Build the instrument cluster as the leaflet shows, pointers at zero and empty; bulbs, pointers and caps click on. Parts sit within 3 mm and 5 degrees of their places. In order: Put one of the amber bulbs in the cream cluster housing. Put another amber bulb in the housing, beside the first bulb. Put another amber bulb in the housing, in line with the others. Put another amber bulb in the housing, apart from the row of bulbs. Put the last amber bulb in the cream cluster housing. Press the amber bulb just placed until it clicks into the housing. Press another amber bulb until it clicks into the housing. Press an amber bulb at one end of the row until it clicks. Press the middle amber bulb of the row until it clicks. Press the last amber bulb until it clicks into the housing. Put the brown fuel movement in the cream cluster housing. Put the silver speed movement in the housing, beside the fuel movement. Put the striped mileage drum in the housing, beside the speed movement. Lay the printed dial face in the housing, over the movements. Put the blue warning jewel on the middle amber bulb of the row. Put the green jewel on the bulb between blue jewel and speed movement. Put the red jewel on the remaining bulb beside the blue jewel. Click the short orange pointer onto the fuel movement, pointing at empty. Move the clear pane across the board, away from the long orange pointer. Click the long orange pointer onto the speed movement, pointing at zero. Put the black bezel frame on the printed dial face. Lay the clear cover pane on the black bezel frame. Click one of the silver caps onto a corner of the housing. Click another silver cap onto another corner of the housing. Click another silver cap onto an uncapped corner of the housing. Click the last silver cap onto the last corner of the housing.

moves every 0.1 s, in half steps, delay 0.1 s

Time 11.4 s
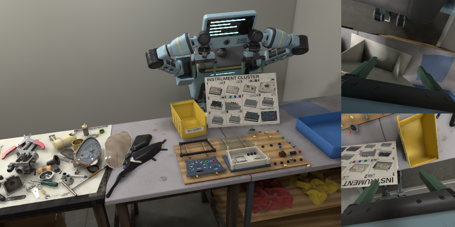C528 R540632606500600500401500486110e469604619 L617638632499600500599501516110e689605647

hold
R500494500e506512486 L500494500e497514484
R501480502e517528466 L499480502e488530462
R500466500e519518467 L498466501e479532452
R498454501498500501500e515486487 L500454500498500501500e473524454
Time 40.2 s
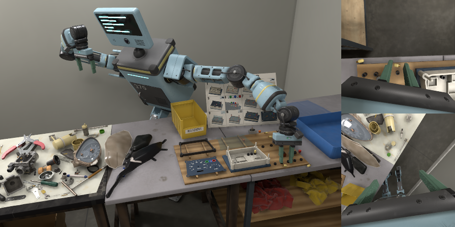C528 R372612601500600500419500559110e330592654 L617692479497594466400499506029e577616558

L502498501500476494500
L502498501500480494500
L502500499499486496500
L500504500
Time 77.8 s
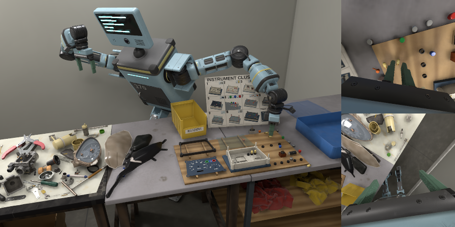C528 R372612601500600500419500559110e330592654 L621694541497600501468500405018e587604599

L501524498500488500500
L499518498
L498514501
L500510500
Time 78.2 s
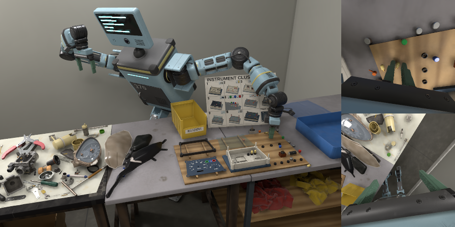C528 R372612601500600500419500559110e330592654 L621699541497600501476500403018e588606597

hold
hold
L500502500500500500492
hold
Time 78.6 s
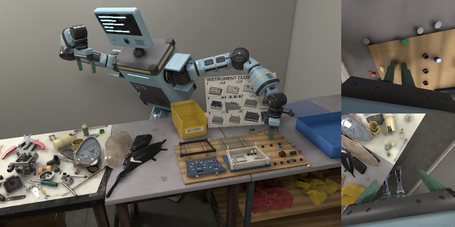C528 R372612601500600500419500559110e330592654 L621699541497600501476500403016e588606597

L500502500500500500496
hold
L500500500500500500497
L498490499500502500497
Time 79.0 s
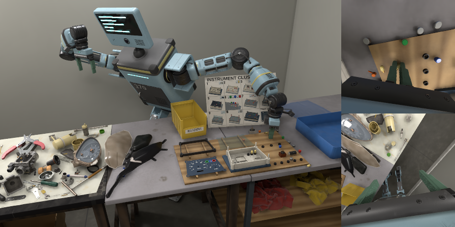C528 R372612601500600500419500559110e330592654 L621699541497600501476500403009e588606597

L491478499500504500497
L474464496500508500497
L453458489500516500497e491470519
L428470484500524500497e492472515
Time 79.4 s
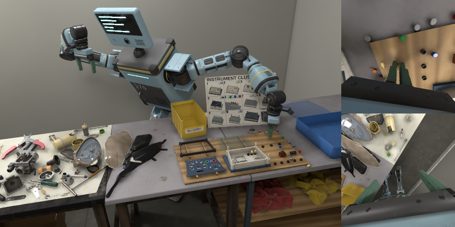C528 R372612601500600500419500559110e330592654 L617693540497600501471500404009e587601600

L408488480500530500497e493476504
L401496478500534500497e493478496
L397500477500534500497e494484487
L395500478500534500497e495488483
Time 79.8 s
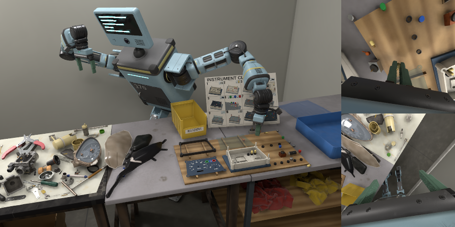C528 R372612601500600500419500559110e330592654 L597690535498600501449500414009e585596599

L395500478501536502497e496494474
L397500477501534502497e497498470
L395500478501534502500e497502463
L395502478500536500497e497508457
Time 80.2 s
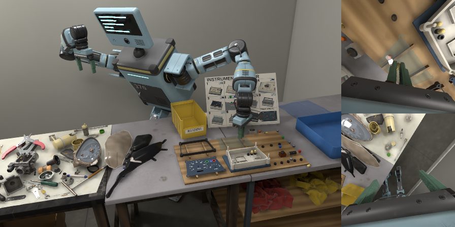C528 R372612601500600500419500559110e330592654 L573691530499600502428500430009e584595592

L394500476500536500497e497514451
L394500476501534502497e496520447
L397500477501534502500e494528441
L395500478501534502497e493536437
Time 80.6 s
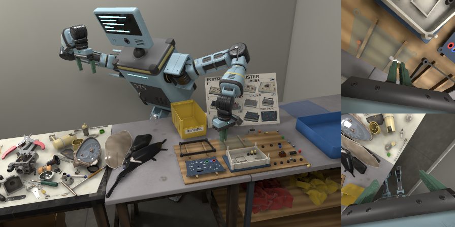C528 R372612601500600500419500559110e330592654 L553691526499600503414501450009e583598583

L397500479500534500497
L408504480500532500500
L419508483501528502497
L442522489501518502500
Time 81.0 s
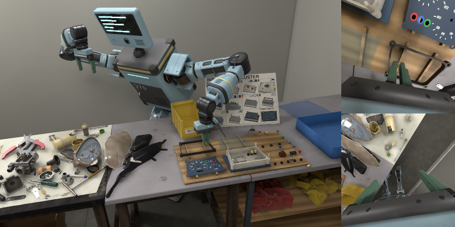C528 R372612601500600500419500559110e330592654 L530691521500600503404501474009e581607569

L466536492500510500500
L484536496500506500500
L496528499
L502516499
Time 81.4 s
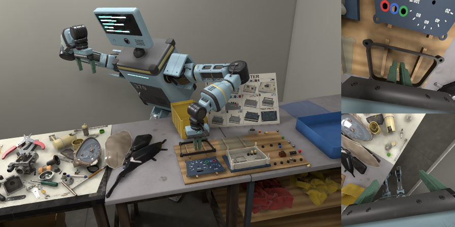C528 R372612601500600500419500559110e330592654 L521697519500600504401501483009e578614560

hold
L500500500498500501497
L500500500500500500497
hold
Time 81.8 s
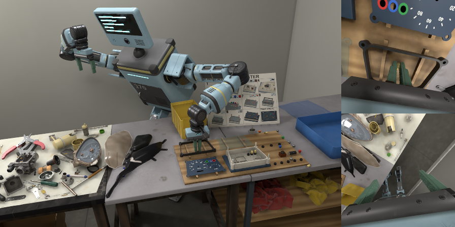C528 R372612601500600500419500559110e330592654 L522699519500600503401500484009e578614560

L500500500500500500497
hold
hold
L500498500500500500510
hold
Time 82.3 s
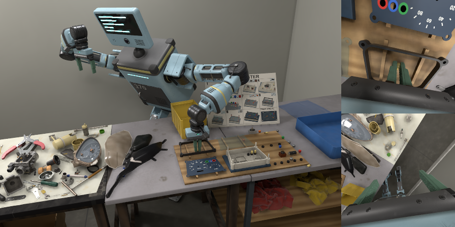C528 R372612601500600500419500559110e330592654 L522699519500600503401501484009e578614560

hold
hold
L500494500
L500484500
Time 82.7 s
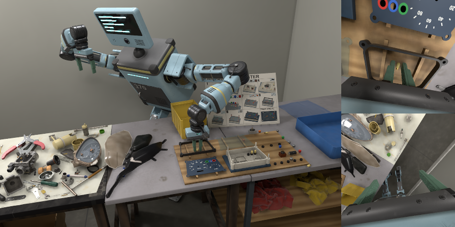C528 R372612601500600500419500559110e330592654 L522699519500600503401500484019e578614560

L500474500501504502500
L500466500504514501500
L498468501507528502500
L498484501510542505500
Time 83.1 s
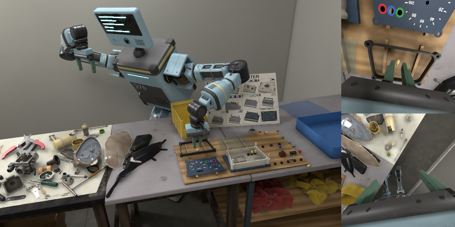C528 R372612601500600500419500559110e330592654 L522693519500600505400500491019e578612561

L500496500511552507500
L500500500513558509500
L500500500514560510500
L500500500512560513500
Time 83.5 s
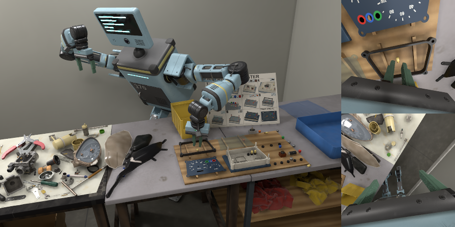C528 R372612601500600500419500559110e330592654 L521691519498599515405493531019e577614559

L500500500513560515500e497518490
L501500502514560517500
L500500500512560519500
L500500500512560519500
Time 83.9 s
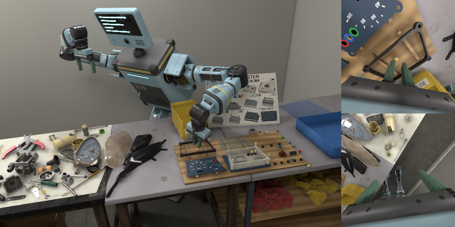C528 R372612601500600500419500559110e330592654 L521691519496596527431478568019e576617557

L498500501511560522500
L498502501511558524500
L501502502512556526500
L500500500510556526500
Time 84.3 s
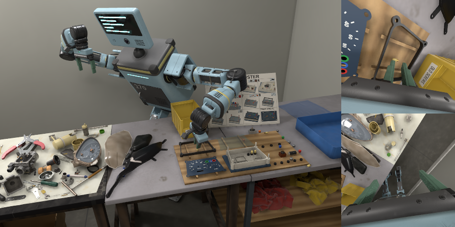C528 R372612601500600500419500559110e330592654 L521692519494592538472462588019e574620554

L500500500509556529500
L498500501509556531500
L500500500509554531500
L500500500510554533500
